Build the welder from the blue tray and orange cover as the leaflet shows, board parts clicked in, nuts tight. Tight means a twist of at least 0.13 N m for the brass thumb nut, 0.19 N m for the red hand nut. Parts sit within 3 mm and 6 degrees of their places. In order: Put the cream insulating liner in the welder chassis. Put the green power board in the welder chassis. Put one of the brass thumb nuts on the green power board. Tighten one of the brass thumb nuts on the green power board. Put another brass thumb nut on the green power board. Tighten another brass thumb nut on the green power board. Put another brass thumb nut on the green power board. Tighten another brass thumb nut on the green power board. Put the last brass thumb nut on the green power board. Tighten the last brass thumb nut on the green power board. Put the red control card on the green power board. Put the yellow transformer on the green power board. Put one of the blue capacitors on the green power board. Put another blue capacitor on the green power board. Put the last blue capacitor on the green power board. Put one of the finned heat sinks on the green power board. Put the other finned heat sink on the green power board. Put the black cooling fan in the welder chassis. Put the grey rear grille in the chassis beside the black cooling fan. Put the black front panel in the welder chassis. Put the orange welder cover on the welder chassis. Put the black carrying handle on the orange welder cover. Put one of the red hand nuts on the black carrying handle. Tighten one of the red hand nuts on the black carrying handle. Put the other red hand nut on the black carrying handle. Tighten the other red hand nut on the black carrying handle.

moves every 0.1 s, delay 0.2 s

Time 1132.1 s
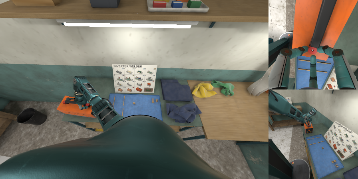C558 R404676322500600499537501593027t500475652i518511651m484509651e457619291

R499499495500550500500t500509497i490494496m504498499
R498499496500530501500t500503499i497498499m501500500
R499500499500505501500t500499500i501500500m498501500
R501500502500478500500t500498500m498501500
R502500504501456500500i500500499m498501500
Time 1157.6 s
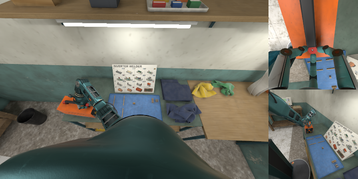C558 R404677321500600500559500581022t500474652i519511651m491505648e461626287

R501500498500509500500t500513495i486492493m510494495
R501500496500535500500t500508497i491495496m505497498
R500499495500549500500t500506498i494496497m501500500
R499499494500553500500t500507498i492495497m501499500
R498500495500541500500t500504498i496497498
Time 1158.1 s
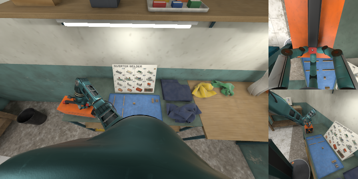C558 R404676321500600500564500576017t500476651i517510651m493504648e460623288

R499500498500519501500t500500499i499500500m501500500
R500500501500491501500t500499500i500500499m500500499
R501500503500465500500t500498500i501500499m499501499
R501500505500451500500
R500500506500446500500m498501500
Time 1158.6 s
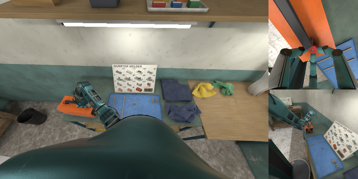C558 R404676320500600500589500546020t500475651i518510651m493504649e465631282

R500499504500458500500t500503501i503502502m489506505
Rt500501500i501500501m495503503
R500499499500509500500t500505498i494496498m503498499
R501500497500535500500t500509496i487492494m513492494
R501500495500550500500t500510496i486492493m513492493
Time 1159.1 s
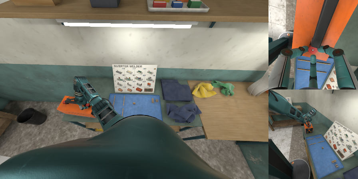C558 R404676322500600500537500593026t500475652i520512652m486508651e457619291

R499500495500554500500t500508497i490494495m507496496
R498499496500541501500t500504499i495497498m502499499
R499499498500518501500t500499500i501500500m498501500
R500500500500491500500t500499500i501501500m498501500
R501500503500465500500t500498500i501501500m497502501
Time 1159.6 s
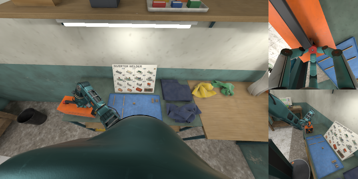C558 R404676320500600500592500540018t500476651i517510651m493504648e465631282

R501500505500451500500m498501501
R500500506500447500500
R500500504499459500500t500503501i503502501m491505504
R500499501499481500500t500501500i500500501m496502502
R501499499500509500500t500505498i493496498m503498499
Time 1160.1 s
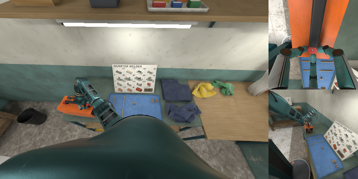C558 R404677322500600500543500590023t500474652i519511651m490506649e459622289

R501499497501535500500t500509496i486492494m513493494
R500500495500549500500t500512495i485491492m515492492
R499500495500553500500t500510496i488493494m509495495
R498499496500541501500t500505498i495497497m502499499
R498499498500519501500t500499500i501500500m497502501
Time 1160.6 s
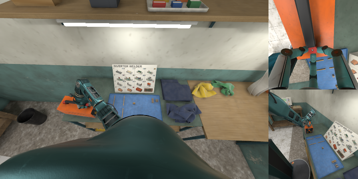C558 R404677321501600500572500570017t500476651i517510651m494504648e462627286

R499499501500491500500i501501500
R501500504500465500500t500498500i501501500m496502501
R502500505500451500500
R501500505500447500500t500499500
R500500504500458500500
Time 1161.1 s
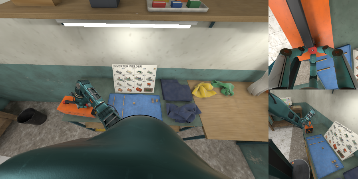C558 R404677321500600500574500568022t500474652i519511651m491505649e463629285

R500499501499480500500
hold
R501499500500500500500t500501500
Rt500502500
Rt500503501i502501501m492505503
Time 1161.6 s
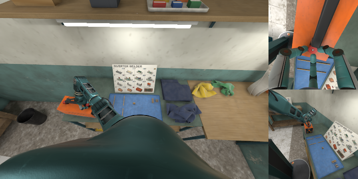C558 R404676322500600499534501594024t500473652i519511651m489506649e456618292

R501501499500502500500t500503501
R501501498500514500500t500499501m495503503
R500500497500535500500t500502499i496498499m504498499
R500500495500549500500t500505497i491495496m510494496
R499500494500553500500t500508496i489494495m512493494
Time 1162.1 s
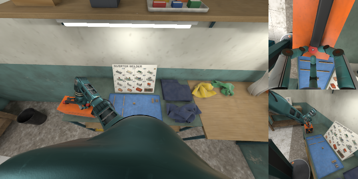C558 R404677322500600499542500591029t500476653i521512652m483510652e458620291

R498499496500541500500i492496496m507496496
Rt500503499i498499499m497502501
R500499501500491501500t500499501i503502501m487508505
R501499504501466501500t500497501i505503502m485509505
R502500506501451500500
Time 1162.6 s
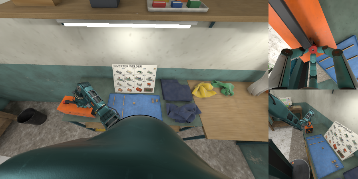C558 R404677320501600499592500539018t500477651i518510651m493504647e465632281

R501500506500446500500
R500499503499459500500t500501500i499500500m500500501
R500499501499482500500t500505499i494497498m506497498
R500500498500509500500t500509497i488493495m512493495
R501500496500534499500t500513495i484491492m517490492
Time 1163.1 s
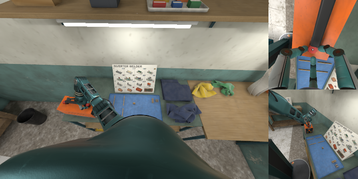C558 R404676322500600500536500593034t500474652i522513653m479512653e457620291

R500500495500549500500t500508497i491495496m508495497
R499499495500554500500t500506498i493496497m501500500
R499499496500542500500t500503499i497498499
R500499498500519501500t500501500i501500500
R501500501500491501500t500499500m498501501
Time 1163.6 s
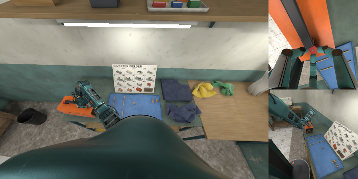C558 R404677320501600500588500547019t500477652i518510651m491505648e464630283

R502500504500465500500t500498499i501501499m497502500
R502500506500451500500t500499499
R500500506500447500500
R500500504500459500500t500502500i499499500m497502503
R500499501500481500500t500507498i492496498m503498500
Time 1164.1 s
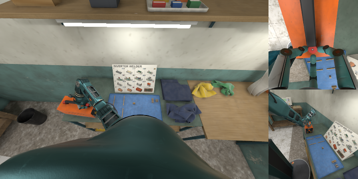C558 R404677321500600500559500581025t500474652i520511651m488507648e461626287

R500499498500509500500t500512495i486492494m510494496
R500499497500535500500t500510496i489493495m509495496
R500499495500549500500t500509497i489494495m506496497
R499499495500554500500t500509497i489493495
R499499496500541501500t500505498i494497497m501499499
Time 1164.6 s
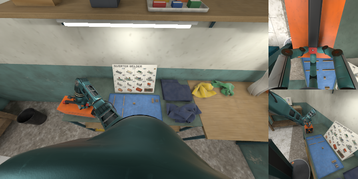C558 R404677321501600500564500577017t500477651i517510651m493504647e460623288

R499499498500518501500t500500499i500500499m499500500
R501500501500491500500t500499500i501500500
R502500504500466500500t500498500i501500500m498501500
R502500505500451500500
R500500506500446501500
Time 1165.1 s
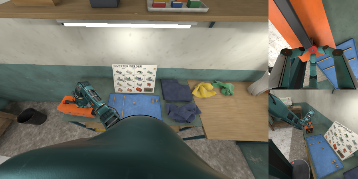C558 R404677320501600500589500546020t500476651i519511651m493504647e465631282

R500499504499459501500t500501499
R500499501499481500500
R500499500500495500500
hold
hold
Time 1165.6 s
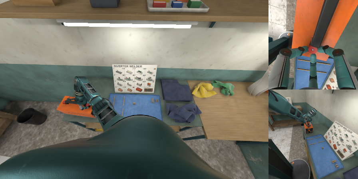C558 R404677322500600499534501594021t500475651i519511651m491505647e457619291

R500500500
hold
hold
Ri499500499
hold
Rt500498500i501501499m498501500
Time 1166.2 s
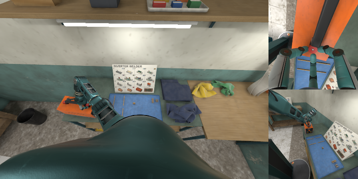C558 R404676322500600499534501594022t500475651i520511651m491505647e456618292

Rt500495501i505503500m490506503
R500500499t500494501i506504501m486508504
Rt500497501i505503502m487507504
Rm491505503
R497499499500507500500m495503502
R494499499500513500500i499499500m499501501
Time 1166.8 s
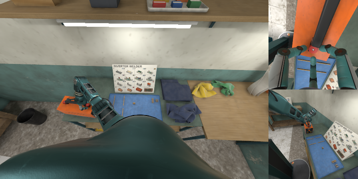C558 R404677322500600499534501594040t500470652i525515652m478512651e456619291

R494500499500510500500
R495501499t500504499i494496498m506496498
R496500499t500503500i497498500m503498500
Rt500504501
Rt500499501i501501501m499501501
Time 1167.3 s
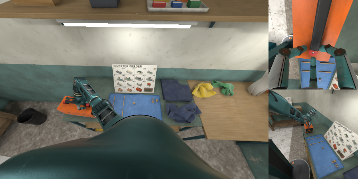C558 R402677321500600499546501589039t500471652i524514652m477513652e456620290

Rt500504499i494497498m506497498
Rt500501500i499500500m500500501
Rt500505499i496498499m504498499
Rt500500501i502501501m497502501
hold
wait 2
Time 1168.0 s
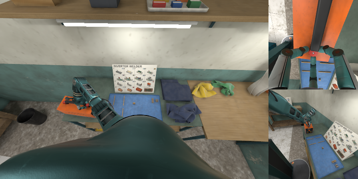C558 R401676321500600499546501589029t500477652i519511651m481511652e456619290

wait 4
Rt500503500i498499501m502499501
Rt500506500i497498501m504498501
Ri496498500m504498500
Rt500504500i495497500m505497500
Rt500507496i490494495m509495495
Rt500516491i480489488m519489488
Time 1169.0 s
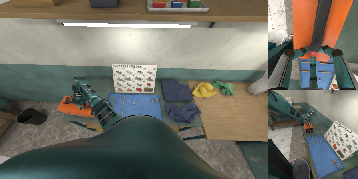C558 R401676321500600499546501589026t500480653i519511653m481511653e456619290

R500500500500502500500t500520489i475486483m523486484
R500499500500509500500t500521488i474485482m524486483
R500498500500517500500t500526484i469482476m530483477
R500498500500521500500t500528483i467481474m531482475
R500498500500521500500i466480473m532481475
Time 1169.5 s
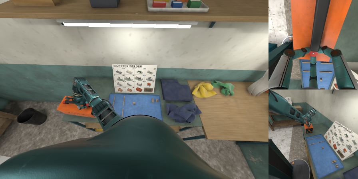C558 R401677321500600499549501587020t500482652i516509652m485509651e457620290

R500498500500513500500t500528482i466480472m532481474
hold
hold
hold
hold
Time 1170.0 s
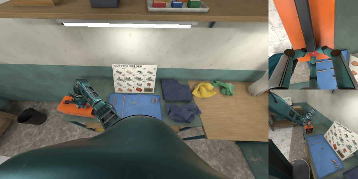C558 R401677321500600499573500569019t500482651i516509651m485508651e460625287

R500497500
R500496501
hold
hold
R501499500
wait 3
Rt500518491i478486486m521488487
Rt500503498i496497498m504498498
Rt500499500i501500500m499500500
Rt500499500i501501500
R500500499t500499500i501501500m499501500
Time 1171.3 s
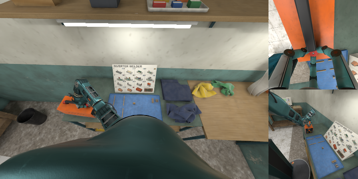C558 R401677321500600499572500569020t500482651i517510652m485509651e460625287

Rt500498499i501501499m498501499
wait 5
Rt500501500
hold
R501502500
hold
hold
hold
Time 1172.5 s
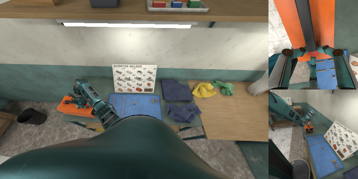C558 R401677321500600499572500569027t500479651i519511651m482511651e460625287

R500498500500482500500
R499497500500466500500
R498497500500475500500
hold
R501500500500499500500t500499501i501500501m499500501
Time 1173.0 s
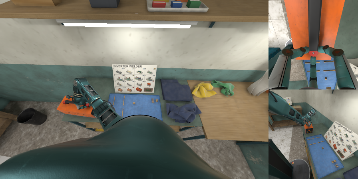C558 R401677321500600500552500585027t500479651i519511651m482511651e457621290

hold
hold
hold
Rt500499500m499501500
Rt500498500i501500500
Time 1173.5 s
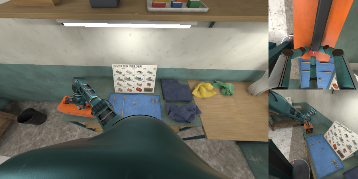C558 R401676321500600500546500589029t500478652i520512652m481511651e456619290

Rt500503501i496498500m502499501
hold
hold
Rt500501500i499500500m501500500
Rt500509495i488493494m511494494
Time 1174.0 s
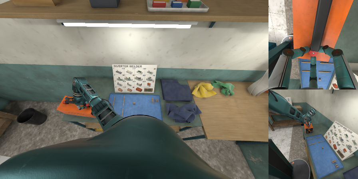C558 R401676321500600500546500589026t500479653i519511652m481511652e456619290

R500500499t500514493i482490490m517490490
R500500499500505500500t500515493i481489489m517490490
R500499499500514500500t500517491i478487486m520489488
R500499500500520500500t500520489i474485483m524486484
R500499500500521500500
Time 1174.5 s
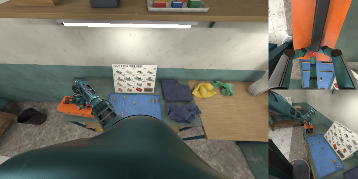C558 R401677321500600500551500586020t500482652i517510652m485509651e457620290

R500499499500516500500
R500499499500508501500
Rt500521488i473484481m525486483
R500499500500500500500t500524486i470482477m528484479
Rt500527484i467481474m531482476
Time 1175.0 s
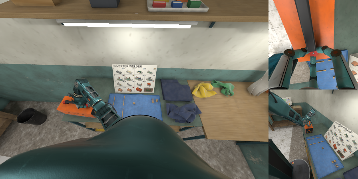C558 R401677321500600499573501569020t500482651i516509652m485509651e460625286

Rt500528483i466480472m532481474
Rt500515492i481489488m518490489
Rt500499500i500500501m500500501
Rt500499500i501500500m499500500
Rt500498500i501501500m499501500
Ri501501499m499501499
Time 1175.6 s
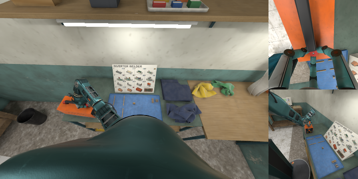C558 R401676321500600499572500569022t500481652i517510652m484509652e460625287

Rt500498499i501501499m498501499
Rt500498500
Rt500498500
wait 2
R500500500500482500500
R500500500500466500500
R500499500500475500500i501501501m499501501
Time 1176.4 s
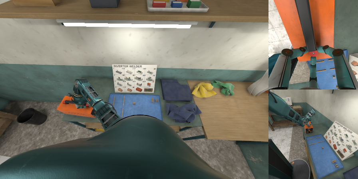C558 R401676321500600499572500569028t500478651i519511651m481511651e460625287

Rt500499501
R501500499i502501501m498501501
hold
hold
hold
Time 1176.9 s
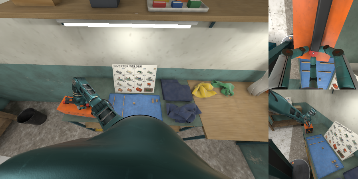C558 R401676321500600500546500589030t500476652i521512652m480512652e456619290

hold
hold
R500500500
Rt500503500i498499500m501500501
Rt500505500i496498500m503498501
hold
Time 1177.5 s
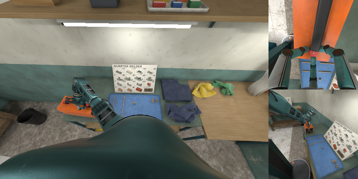C558 R401676321500600499546500589031t500476652i521512652m479512652e456619290

Rt500503500i496497500m504498500
Rt500508497i490494495m510494495
R500500500500499500500t500518490i477487486m522487486
R500500500500501500500t500524486i471483479m528484480
R500499500500509500500t500520489i475485483m524486484
